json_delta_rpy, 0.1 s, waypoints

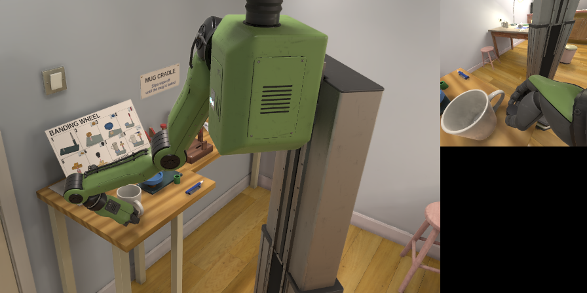R 304 -369 63, -18 -55 -81, -85 50 -16, 21, tips 15 28 124, 24 63 125, 6 65 125, -10 41 57. Base. Camera 323 710 892, -25 -85 -47, -97 25 5

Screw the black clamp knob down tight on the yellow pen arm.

{"arm": {"position": {"x": 7.2, "y": -4.0, "z": 10.0}, "rotation": {"roll": -10.2, "pitch": -7.1, "yaw": -11.1}, "grip": 0.07, "thumb": {"thumb_x": 0.7, "thumb_y": 13.1, "thumb_z": -3.7}, "index": {"index_x": -1.0, "index_y": -7.0, "index_z": -2.0}, "middle": {"middle_x": -0.3, "middle_y": -5.8, "middle_z": -1.7}, "ring": {"ring_x": 0.0, "ring_y": 1.5, "ring_z": -2.0}}, "base": {"forward": -0.9, "left": 0.0, "turn_left": 0.0}}
